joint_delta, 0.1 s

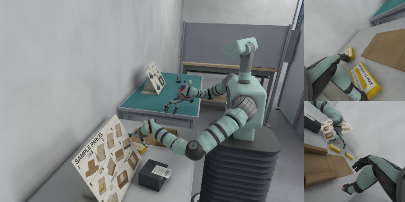R joints 28 50 -29 129 58 -66 46, 444 -116 135, 22 27 -94, 77 54 34, 50, tips 13 8 104, 18 71 105, 3 71 105. L joints 45 45 -39 85 71 -62 35, 588 194 51, 2 -15 -99, -94 35 -7, 81, tips 13 28 92, 18 -106 93, 4 -106 94. Torso joints 289. Base. Camera 263 1248 787, 21 -90 -38, -97 -23 2

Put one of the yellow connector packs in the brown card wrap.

R500499499499499500500499t500500500i500500500m500499500 L485484495476479531476500t500497501i500501501m500501501 B500500500
